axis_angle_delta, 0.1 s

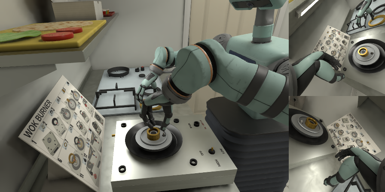R 493 -29 151, 2 1 -100, 88 47 2, 66, tips 12 0 105, 21 79 106, 5 78 105. L 502 313 257, -1 0 -100, -82 58 1, 17, tips 12 -24 104, 19 -54 106, 6 -54 105. Base. Camera 556 680 537, -6 -88 -47, -100 9 -4

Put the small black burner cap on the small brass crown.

right position: -0.1 -6.9 -0.8; rotation: -0.18 0.13 -0.97 2.6; thumb: 0.0 0.0 0.0; index: 0.0 0.0 0.0; middle: 0.0 0.0 0.0
left position: 0.0 0.0 0.0; rotation: 0.97 0.26 0.02 0.2; gripper: 1.7; thumb: 0.0 -0.1 0.0; index: 0.0 0.0 0.0; middle: 0.0 0.0 0.0
base: 0.0 0.0 0.0
